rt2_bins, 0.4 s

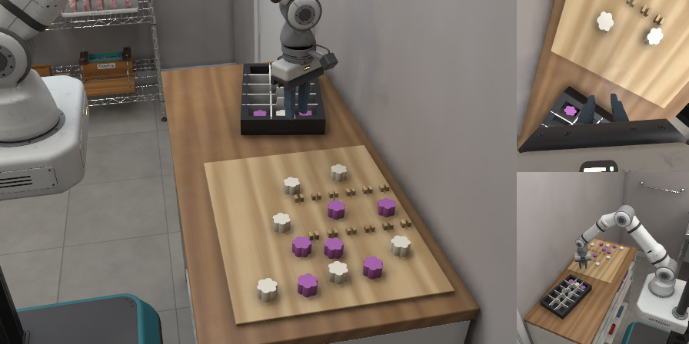R 614 -5 103, -1 1 -100, -85 -53 0, 28. Base. Camera 325 -1080 723, 15 80 -57, 98 -19 -1

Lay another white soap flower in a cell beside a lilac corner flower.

0 158 63 124 127 128 124 190 128 128 128
